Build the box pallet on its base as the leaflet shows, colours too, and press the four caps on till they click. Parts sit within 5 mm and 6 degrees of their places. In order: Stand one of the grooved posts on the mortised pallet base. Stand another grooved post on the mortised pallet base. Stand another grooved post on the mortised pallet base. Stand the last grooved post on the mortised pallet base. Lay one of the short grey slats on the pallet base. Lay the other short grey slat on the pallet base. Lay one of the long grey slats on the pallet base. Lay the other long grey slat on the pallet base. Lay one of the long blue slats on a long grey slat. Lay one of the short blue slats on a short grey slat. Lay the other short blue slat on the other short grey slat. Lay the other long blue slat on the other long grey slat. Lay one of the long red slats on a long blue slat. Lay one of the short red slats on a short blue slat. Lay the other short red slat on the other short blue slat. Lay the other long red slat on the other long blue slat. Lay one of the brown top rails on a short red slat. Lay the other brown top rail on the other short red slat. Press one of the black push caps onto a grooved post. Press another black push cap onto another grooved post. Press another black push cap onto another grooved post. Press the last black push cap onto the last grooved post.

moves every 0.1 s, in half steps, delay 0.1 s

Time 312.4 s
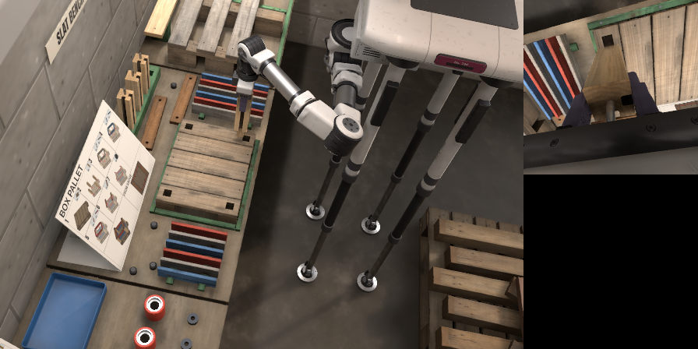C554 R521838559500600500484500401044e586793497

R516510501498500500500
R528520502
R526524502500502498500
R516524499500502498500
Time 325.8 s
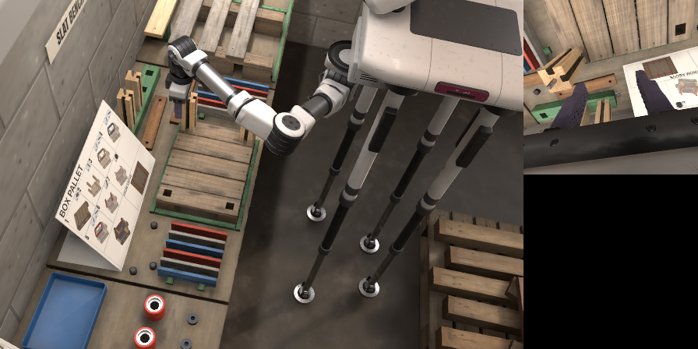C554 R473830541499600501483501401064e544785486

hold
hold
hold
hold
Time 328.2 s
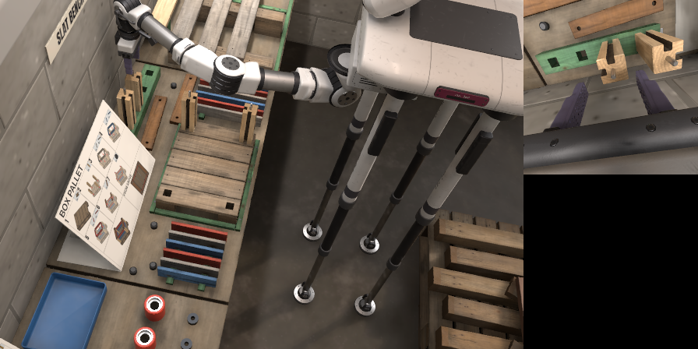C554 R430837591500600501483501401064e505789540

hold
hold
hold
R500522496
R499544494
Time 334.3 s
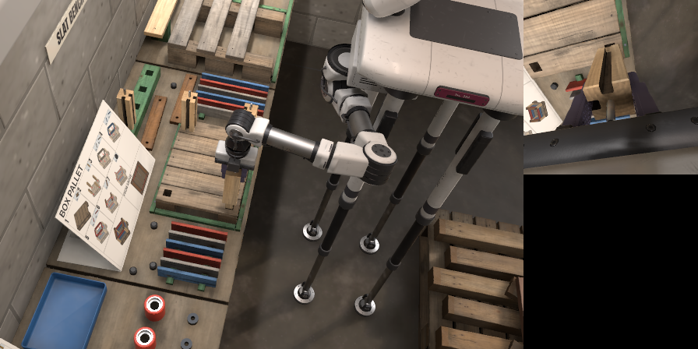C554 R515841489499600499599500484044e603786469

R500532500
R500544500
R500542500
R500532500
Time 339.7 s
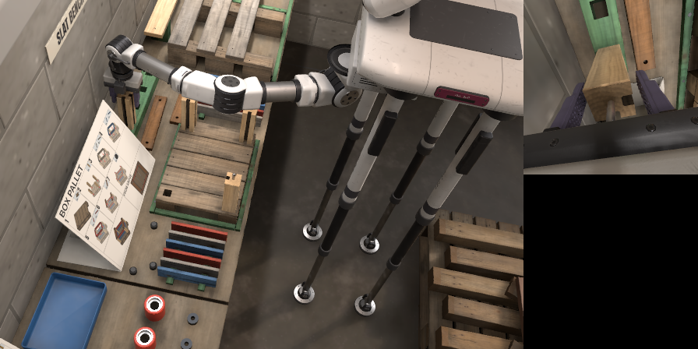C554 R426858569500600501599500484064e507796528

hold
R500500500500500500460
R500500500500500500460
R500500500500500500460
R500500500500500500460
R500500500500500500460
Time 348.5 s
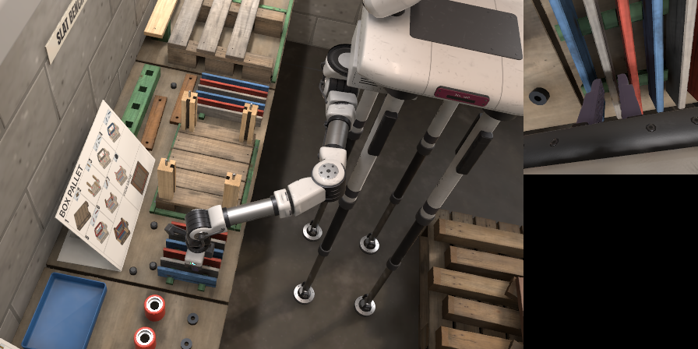C554 R492883439499600500516500599020e577807467

R500520500
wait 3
R500500500500500500480
hold
hold
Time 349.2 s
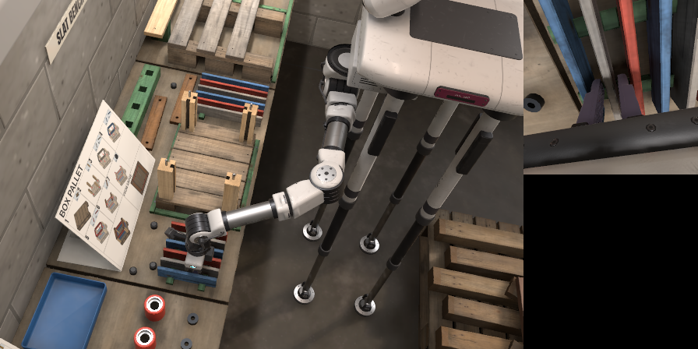C554 R492887439499600500516500599020e576809467

hold
hold
hold
R500486500
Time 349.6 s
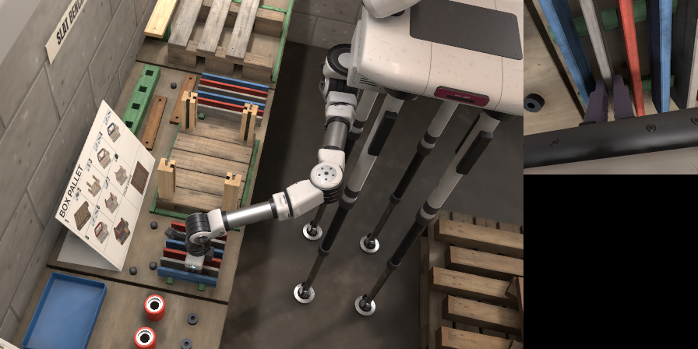C554 R492887439499600500516500599009e576809467

R500462500
R500438500
R500424500
R499416512
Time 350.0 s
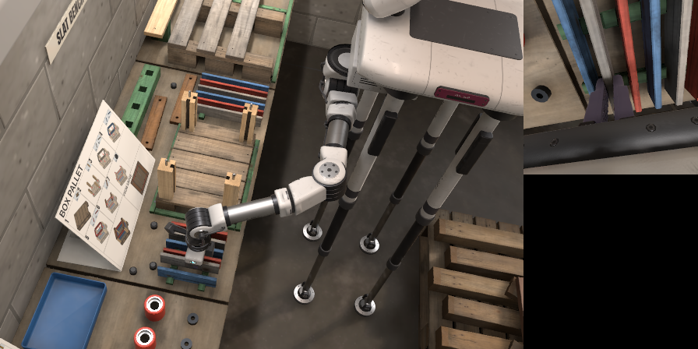C554 R492878439499600500516500599009e577805467

R501414530
R502410552
R504408569
R503408579
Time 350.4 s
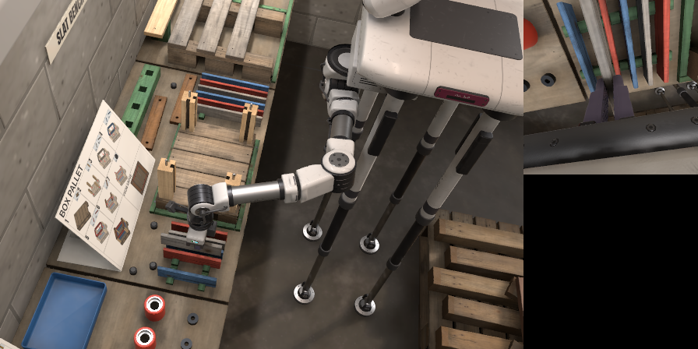C554 R493859446499600500516500599009e580795467

R503410579
R503410579
R501410580
R503412585
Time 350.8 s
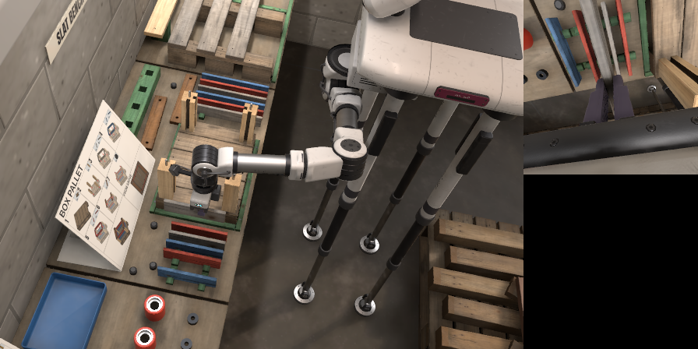C554 R494840463499600500517500599009e584783469

R502418589
R504436593
R504460597
R503484585e494496501
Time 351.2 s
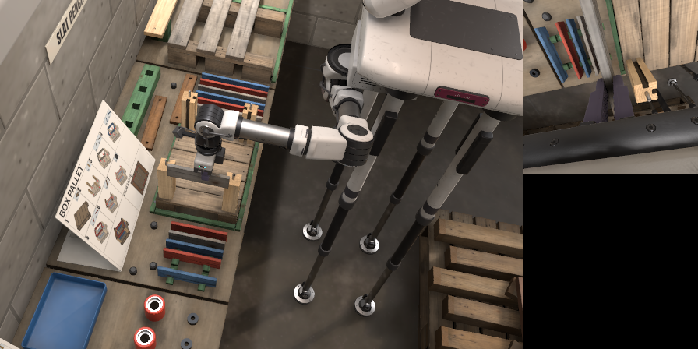C554 R495825482500600500517500599009e585773472

R501504562e491526491
R501512536e491532489
Re497518494
hold
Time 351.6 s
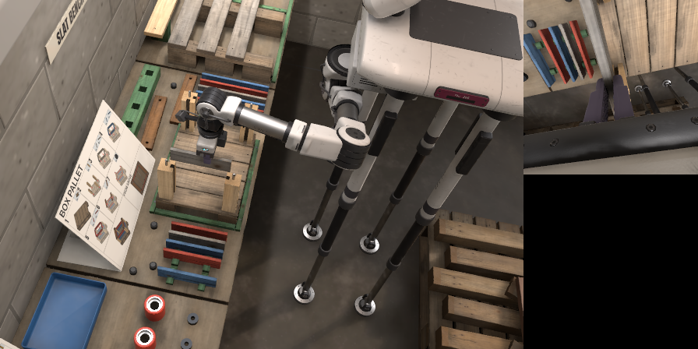C554 R496825493500600500516500599009e583775472

R500500500
hold
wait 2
R500518500
R500538500
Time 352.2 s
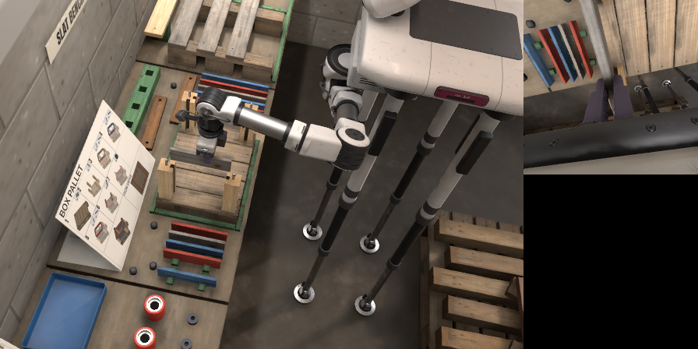C554 R496826493500600500517500599009e583776471

R500542500
R500534500
R500526500
R500528500
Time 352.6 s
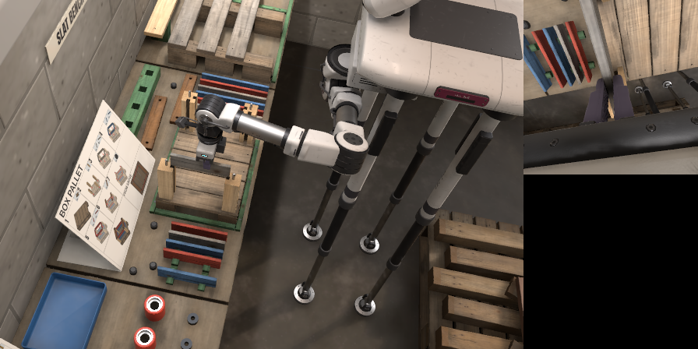C554 R496833493500600500516500599009e583779470

R500540500
R500554500
R500570500
R500584500
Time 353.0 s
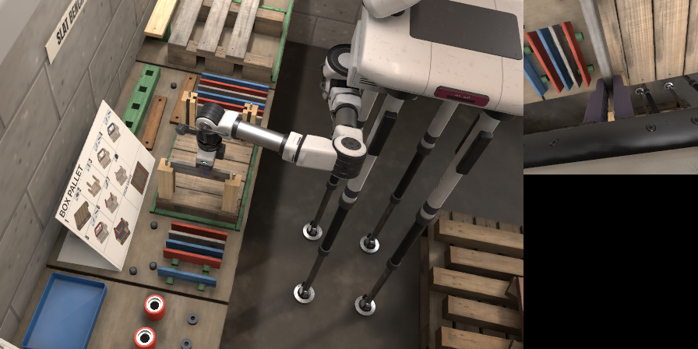C554 R496841493500600500516500599009e583783469

R500592500
R500590500
R500582500
R500570500
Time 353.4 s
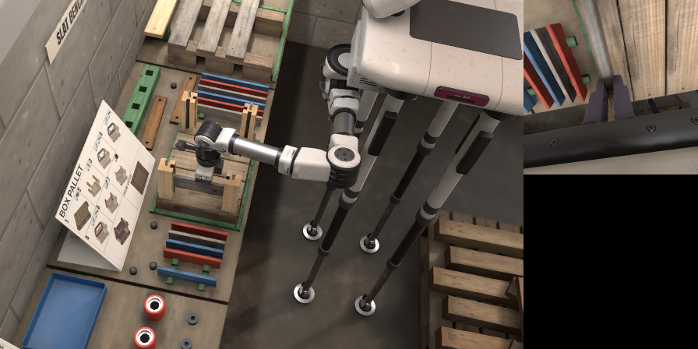C554 R495860493500600500516500599009e582792468

R500552500
R500534500
R500518500
hold
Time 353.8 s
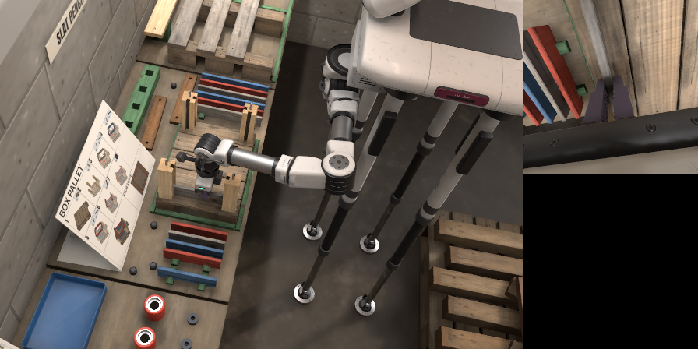C554 R495872493500600500516500599009e581797467

hold
R500504500500500500511
hold
hold
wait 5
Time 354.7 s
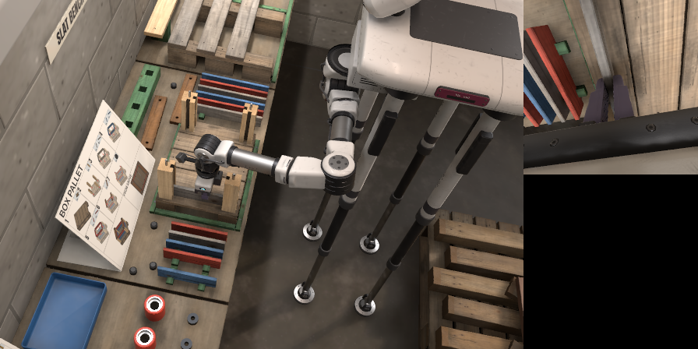C554 R495872493500600500516500599009e581797467

hold
hold
R500486500
R500464500
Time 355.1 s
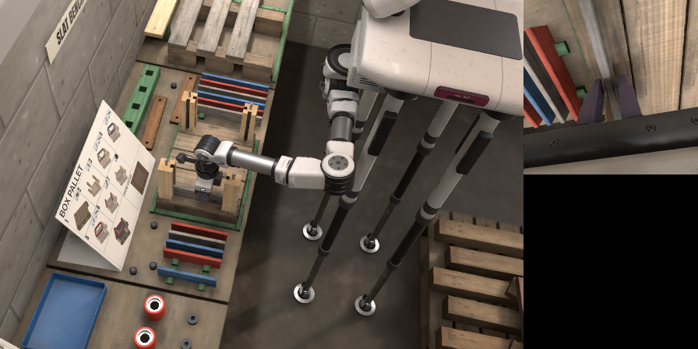C554 R495872493500600500516500599020e581798467

R500450496
R497450492
R492470479
R483496460
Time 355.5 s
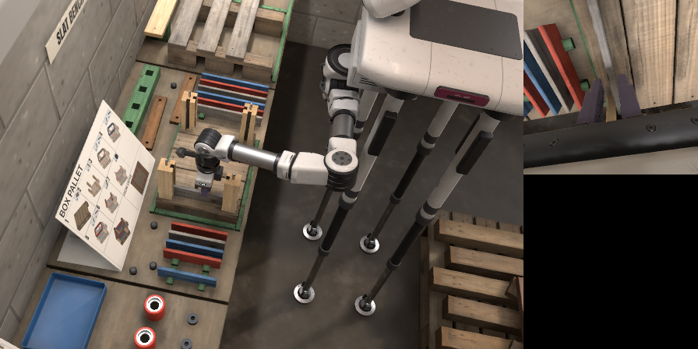C554 R495864492500600500516500599020e582793467

R477520438
R471534419
R468540411
R467540413
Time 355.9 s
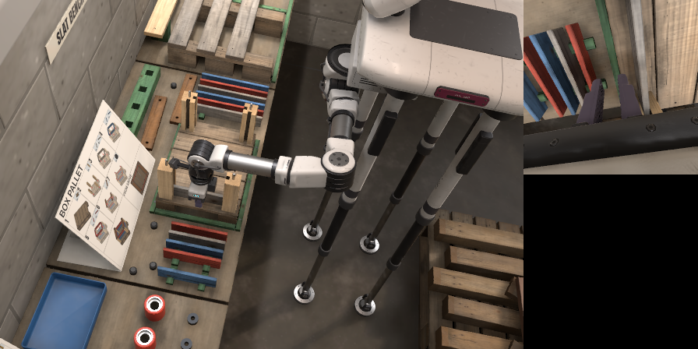C554 R491866480500600501516499599020e579796467

R472536427
R478526448
R489516469
R495508488
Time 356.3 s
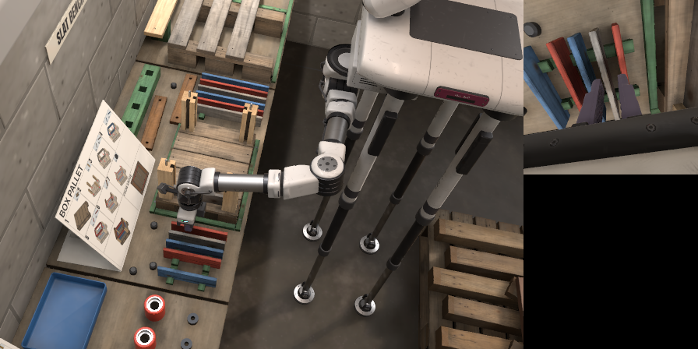C554 R484873465500600501516499599020e574801468

hold
hold
hold
R524502496e527506494
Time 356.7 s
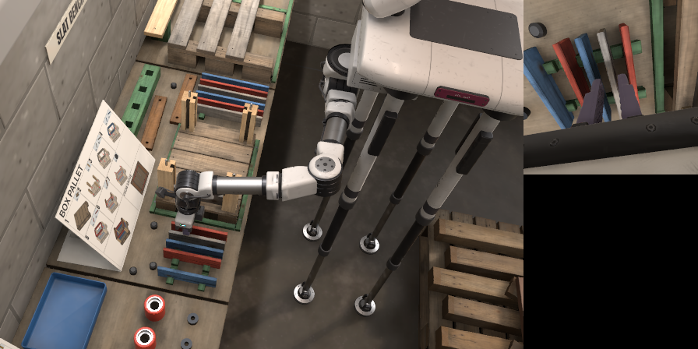C554 R484874464500600500516500599020e573802468

R547508492
R559512491
R555520493
R537534495
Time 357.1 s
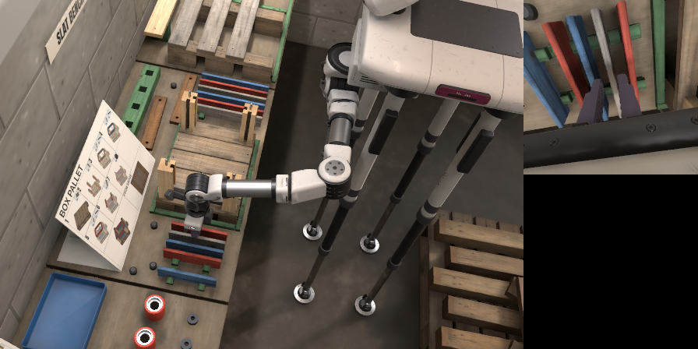C554 R491876462500600500516500599020e581802467

R514546497
R504546500
R500536500
R500520500
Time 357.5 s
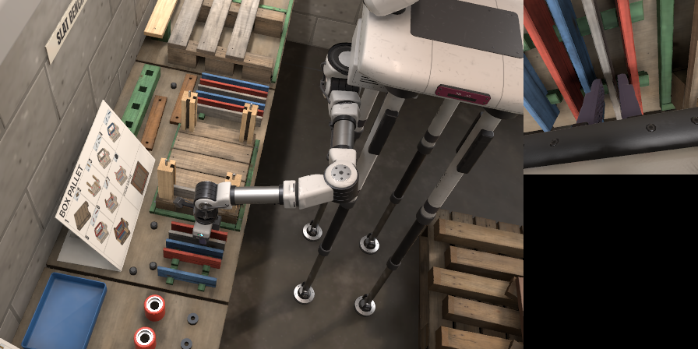C554 R496884462500600500516500599020e585806466

hold
hold
R500500500
R500496500500500500480
hold
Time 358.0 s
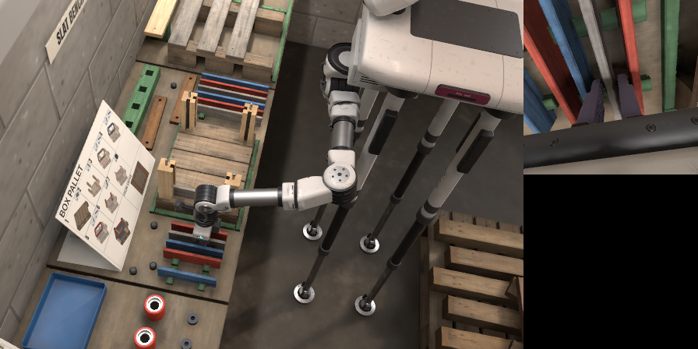C554 R496887462500600500516500599020e584807466

hold
hold
hold
hold
R500494500
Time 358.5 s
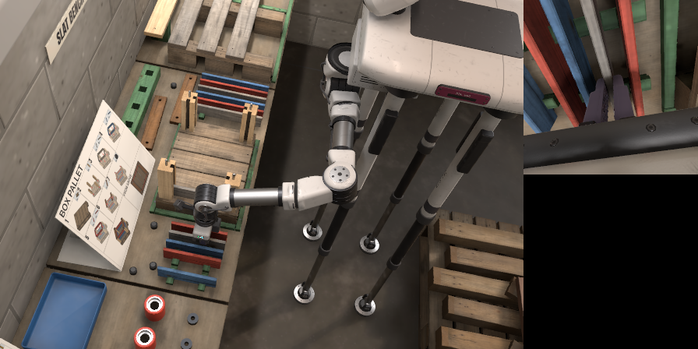C554 R496886462500600500516500599009e584807466

R500472500
R500442500
R500410500
R500386500
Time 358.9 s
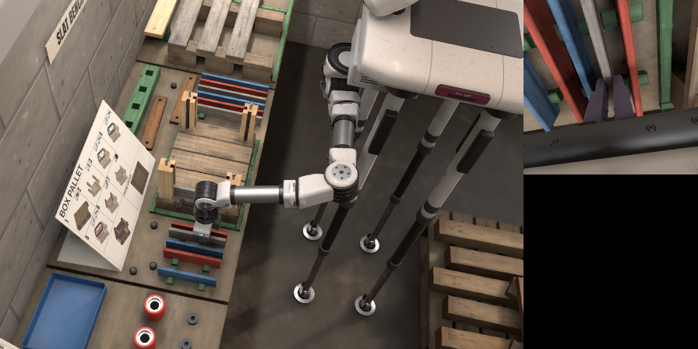C554 R496880462500600500516500599009e585804466

R500374504
R501370512
R501374530
R504382551
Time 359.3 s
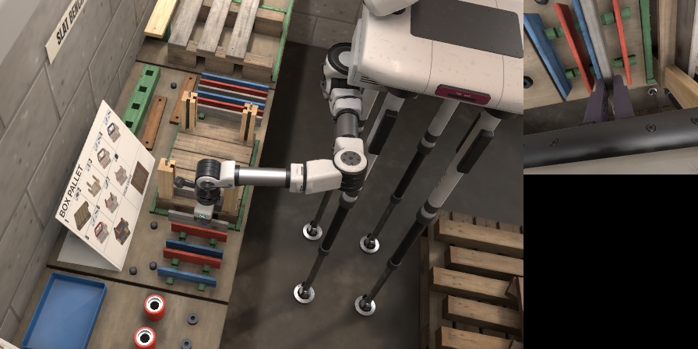C554 R496855463499600500516500599009e587791467

R506394571
R509404587
R509420601
R508434611
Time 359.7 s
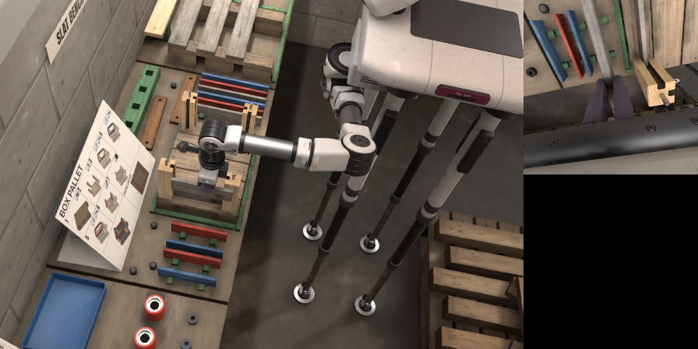C554 R498832477500600500516500599009e588778470

R510450619502500500500
R511464625e483480509
R511482629e466508499
R511498631e456510500
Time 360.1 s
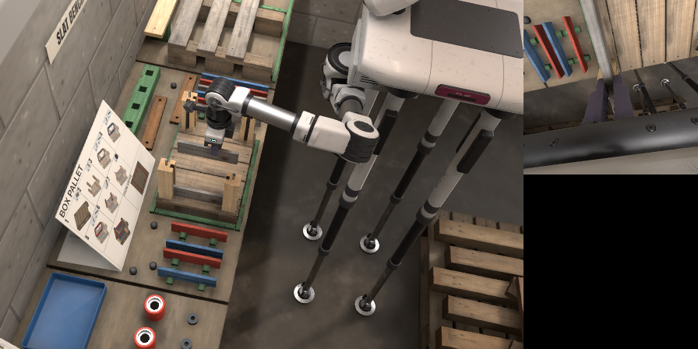C554 R501821501500600500517500599009e587770473

R511508633e449496508
R513512634e433510506
R513514634e423510511
R511516629e418500521
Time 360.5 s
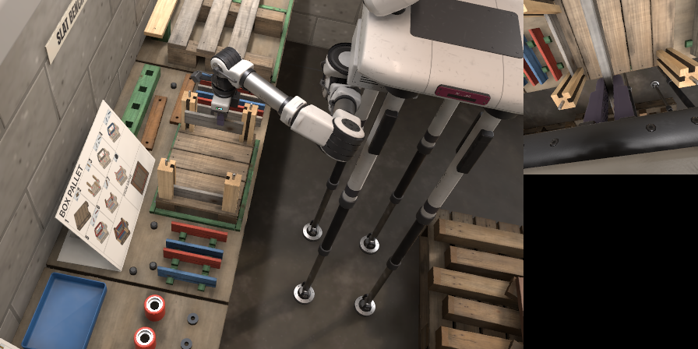C554 R504821528500600499516501599009e576771474

R511514623e410510524
R510512615e411510528
R508510589e431498530
R505508561
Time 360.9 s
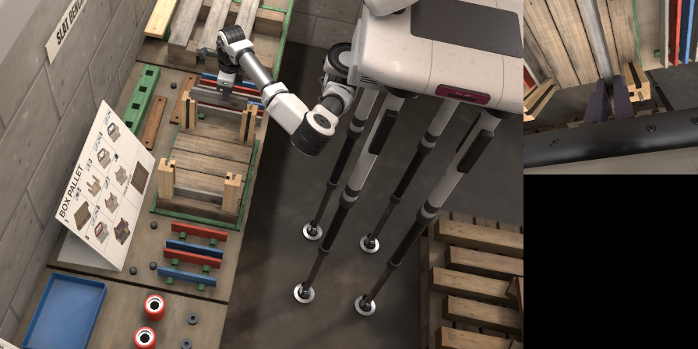C554 R507824554500600500516500599009e557772479

R503504530
hold
hold
hold
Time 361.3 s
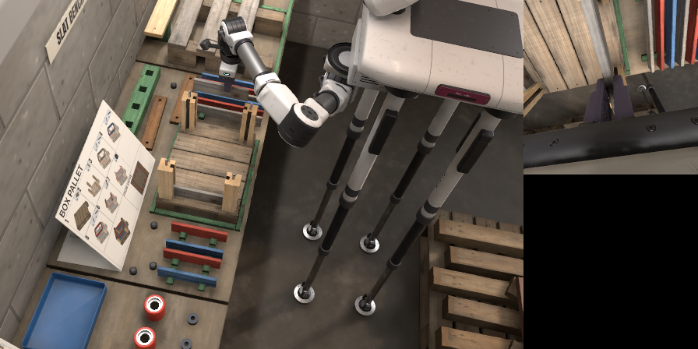C554 R508825562500600500516500599009e552770483

hold
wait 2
R500502500
R498504500
hold
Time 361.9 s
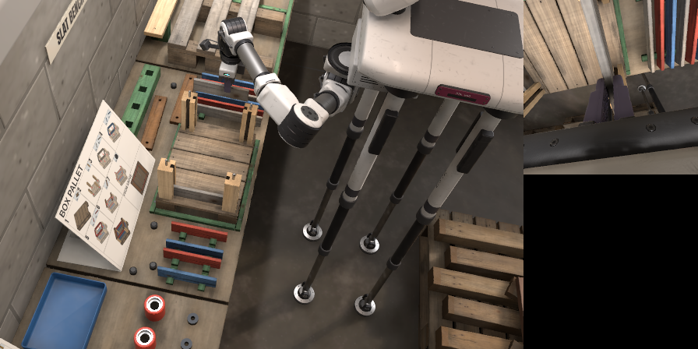C554 R508825562500600500516500599009e552771483

hold
hold
R502526500e500518498
R502546500
R500546500
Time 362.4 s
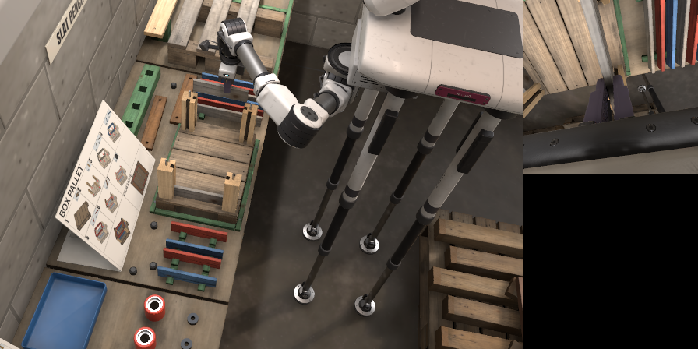C554 R508828562500600500516500599009e551772483

R500534500
R502532500
R500538500
R498560500
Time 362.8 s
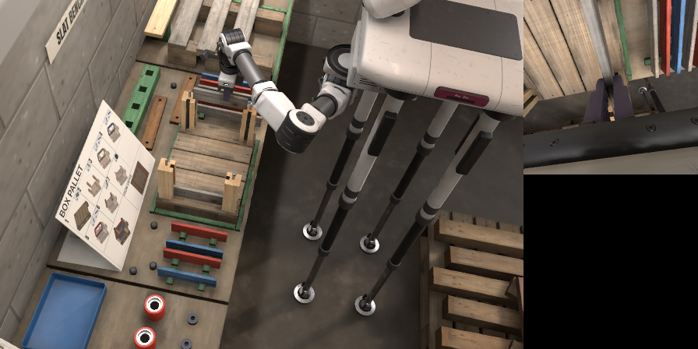C554 R508836562500600500516500599009e550776482

R500582500
R500596500
R500600500
R502596500
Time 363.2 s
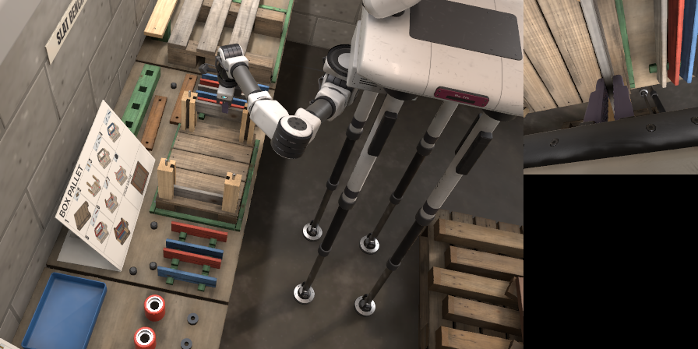C554 R508852562501600500516500599009e547782481

R502586500
R500566498
R500544500
R500520500
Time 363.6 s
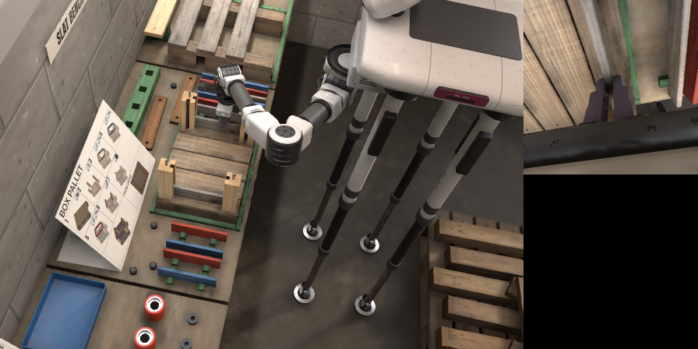C554 R508870562500600500516500599009e544790481

hold
hold
R500512500500500500511
hold
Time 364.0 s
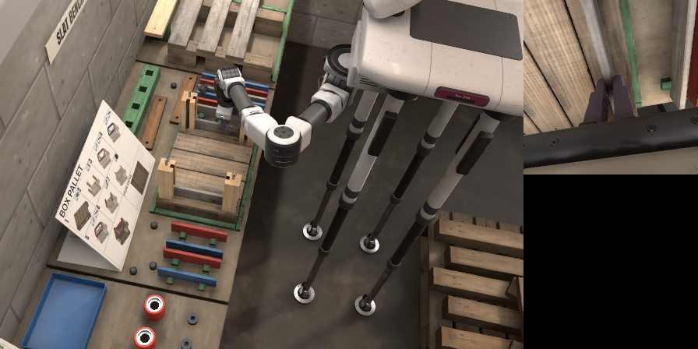C554 R508871562500600500516500599009e543791482

hold
hold
R500500500
hold
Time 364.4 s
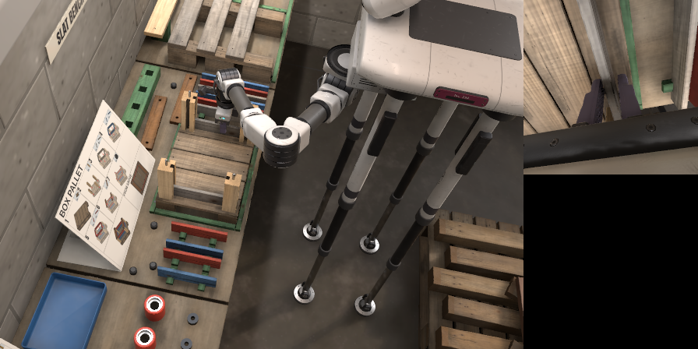C554 R507873562500600500516500599020e543792482

R500484500
R498462500e508488497
R498450504
R497452512
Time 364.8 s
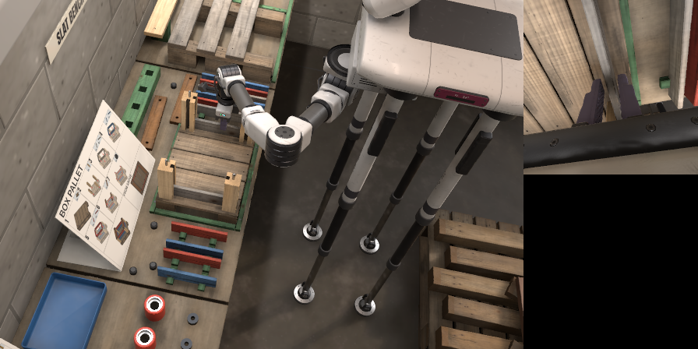C554 R507868562500600500516500599020e544790481

R488472527
R476500548
R466524569
R458538589
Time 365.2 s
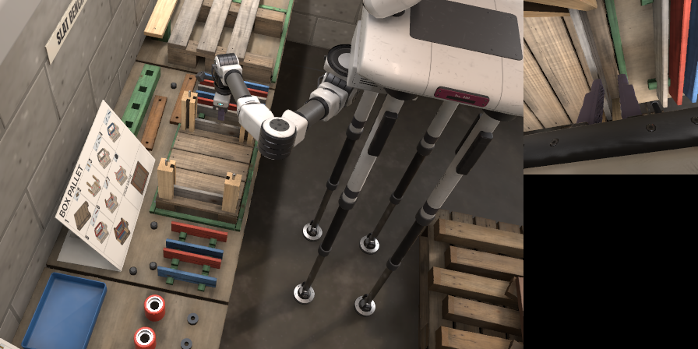C554 R504864569500600500516500599020e539788485

R456542595
R456542593
R463536577
R475526554
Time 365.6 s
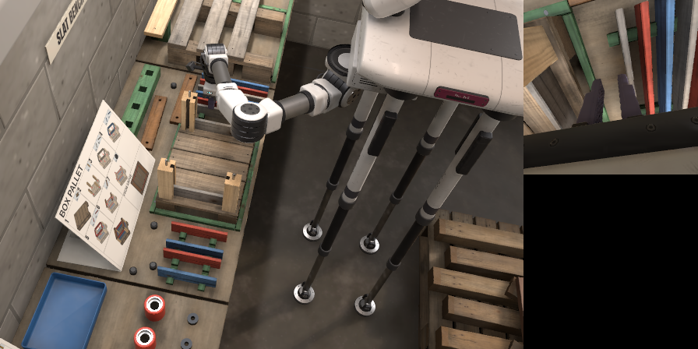C554 R495873589501600500516500599020e521793502

R485514531
R493506513
hold
hold
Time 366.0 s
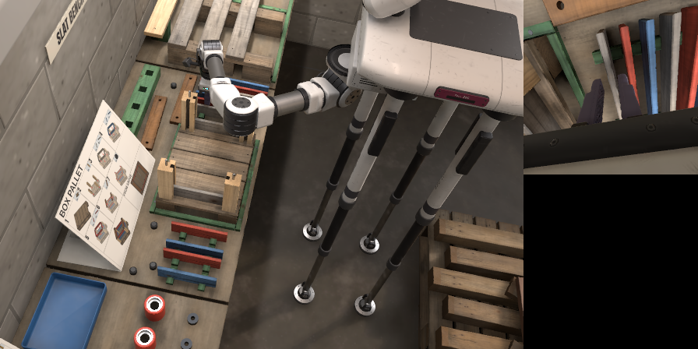C554 R493875594500600500516500599020e516796509

hold
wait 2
R500496500
hold
hold
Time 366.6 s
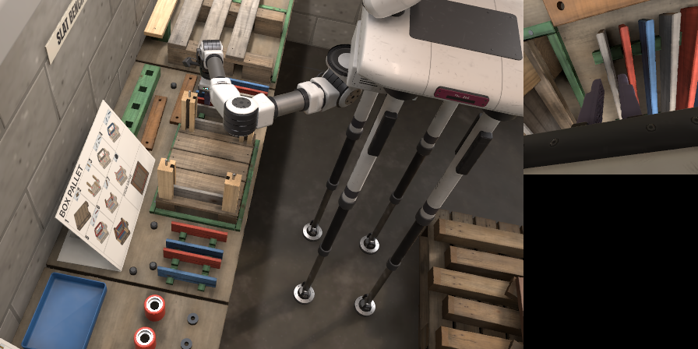C554 R493875594500600500516500599020e516796509

hold
R529502494
R557506489
R577510487
